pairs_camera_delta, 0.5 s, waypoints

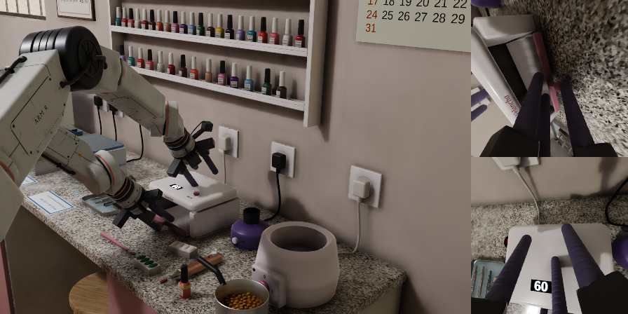R -93 47 1395, 32 57 76, 94 -25 -22, 60. L -191 165 1335, 50 53 68, -53 81 -24, 34. Camera 1410, 1 -95 -32

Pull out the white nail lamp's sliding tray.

R: position x=-1 y=+19 z=+5 rotation rx=-1.0 ry=-0.4 rz=+0.6 grip=+1 | L: position x=+1 y=+3 z=+2 rotation rx=-0.1 ry=+0.0 rz=+0.1 grip=-23
